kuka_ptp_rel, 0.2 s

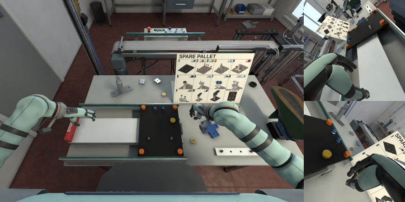R joints 8 44 -30 118 48 -73 43, 385 -206 132, 0 0 -100, 92 38 0, 4, tips 13 31 104, 20 48 105, 5 47 106. L joints 0 51 -7 109 101 -83 -25, 346 305 154, -1 0 -100, -44 90 0, 56, tips 12 -5 105, 18 -73 105, 4 -74 106. Torso joints 378. Base. Head 0 54. Camera 74 0 718, 57 0 -82, 0 -100 0

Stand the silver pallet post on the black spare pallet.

R: PTP_REL {A1 -5.68, A2 0.83, A3 6.56, A4 1.80, A5 -3.77, A6 -3.19, A7 10.15}
L: PTP_REL {A1 6.36, A2 -3.85, A3 -2.56, A4 -1.98, A5 -11.30, A6 2.46, A7 15.42}
L: GRIP(51.4)
L: SET_thumb({thumb_x 0.2, thumb_y -1.3, thumb_z 0.0})
L: SET_index({index_x 0.0, index_y 1.3, index_z 0.0})
